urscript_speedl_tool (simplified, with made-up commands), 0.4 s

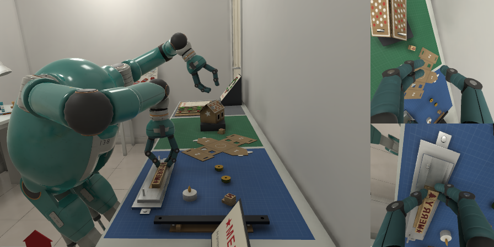R -94 343 798, -1 100 0, 97 1 26, 15, tips 0 -17 145, 12 13 146, -12 17 147. L 105 151 1145, 56 83 -10, 74 -54 -40, 32, tips 0 25 146, 12 -24 147, -12 -24 147. Base. Camera 379, -2 26 96, 100 6 0

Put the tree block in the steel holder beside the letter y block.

right: speedl(in_tool([0.000, 0.000, 0.000, 0.00, 0.00, 0.00]), a=5)
right: rq_move(223)
right: set_thumb([0.000, -0.010, 0.002])
right: set_index([0.000, 0.003, 0.000])
right: set_middle([0.000, 0.012, 0.005])
left: speedl(in_tool([0.000, 0.000, 0.000, 0.00, 0.00, 0.00]), a=5)
left: rq_move(190)
left: set_thumb([0.000, 0.000, 0.000])
left: set_index([0.000, 0.000, 0.000])
left: set_middle([0.000, 0.000, 0.000])
set_base([0.000, 0.000, 0.000])
